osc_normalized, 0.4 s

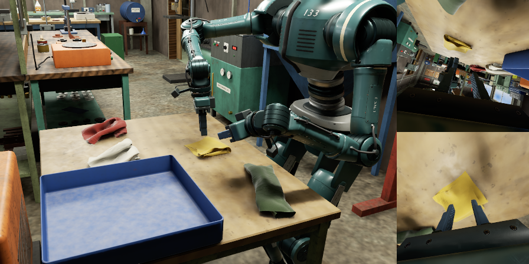R 398 -86 69, -6 10 -99, -31 -95 -7, 40. L 402 101 129, 14 -87 -48, 97 22 -11, 40. Base. Camera 873 958 518, -37 -85 -37, -92 40 2

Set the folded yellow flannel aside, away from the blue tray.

[-0.045, 0.140, -0.139, -0.119, -0.089, 0.447, 0.27, -0.022, 0.047, 0.030, -0.060, -0.151, -0.047, 0.27, 0.000, 0.000, 0.000]
